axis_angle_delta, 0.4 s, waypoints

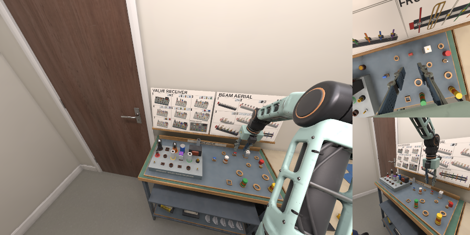R 591 -156 143, 20 0 -98, 0 -100 0, 42. Base. Camera 8 151 713, 82 15 -55, 18 -98 0

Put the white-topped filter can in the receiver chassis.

position: 3.6 -7.3 -2.0; rotation: -0.07 -1.00 0.05 2.4
base: 0.0 0.0 0.0
